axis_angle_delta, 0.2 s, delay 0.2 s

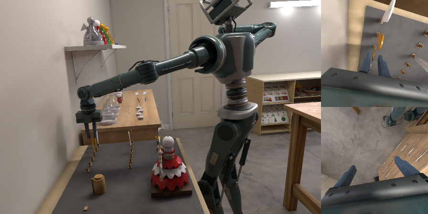R 248 -397 1186, 0 0 -100, 0 100 0, 110. L 417 654 913, 1 1 -100, -71 -71 -1, 20. Base. Camera -484 1193 1306, 63 -73 -26, -77 -64 -5

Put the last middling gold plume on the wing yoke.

right position: 0.0 0.0 0.0
left position: 0.1 -0.2 -0.7; rotation: -0.14 -0.78 -0.61 0.1; gripper: 0.0
base: 0.0 0.0 0.0
